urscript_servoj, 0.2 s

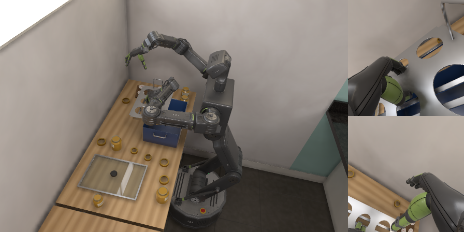R joints 117 18 -76 75 -102 98 -125, 547 -57 454, 0 0 -100, 100 0 0, 96, tips 15 -12 123, 21 106 124, 4 106 125, -13 107 122, -28 104 102. L joints 93 12 -87 117 53 -104 103, 425 -27 206, 9 1 -100, -99 -7 -9, 24, tips 15 -28 122, 23 -70 125, 6 -65 124, -10 -42 56, -22 -41 51. Torso joints 469. Base. Camera 101 1281 1348, 10 -73 -68, -97 -21 9
servoj([2.0429, 0.3102, -1.3235, 1.3008, -1.7841, 1.7110, -2.1866]) # right
rq_move(0) # right
set_thumb([0.015, -0.012, 0.123]) # right
set_index([0.021, 0.106, 0.124]) # right
set_middle([0.004, 0.106, 0.125]) # right
set_ring([-0.013, 0.107, 0.122]) # right
set_little([-0.028, 0.104, 0.102]) # right
servoj([1.6145, 0.2150, -1.5228, 2.0463, 0.9164, -1.8185, 1.8035]) # left
rq_move(190) # left
set_thumb([0.015, -0.028, 0.122]) # left
set_index([0.023, -0.070, 0.125]) # left
set_middle([0.006, -0.065, 0.124]) # left
set_ring([-0.010, -0.042, 0.056]) # left
set_little([-0.022, -0.041, 0.051]) # left
set_torso([0.469])
set_base([0.000, 0.000, 0.0000])

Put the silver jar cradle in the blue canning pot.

servoj([2.0451, 0.3086, -1.3229, 1.2971, -1.7833, 1.7120, -2.1890]) # right
servoj([1.7425, 0.1489, -1.5946, 2.1550, 1.0621, -1.8279, 2.0164]) # left
rq_move(230) # left
set_thumb([0.017, -0.049, 0.117]) # left
set_index([0.022, -0.053, 0.121]) # left
set_middle([0.005, -0.057, 0.121]) # left
set_ring([-0.011, -0.042, 0.056]) # left
set_little([-0.021, -0.041, 0.051]) # left
set_torso([0.468])
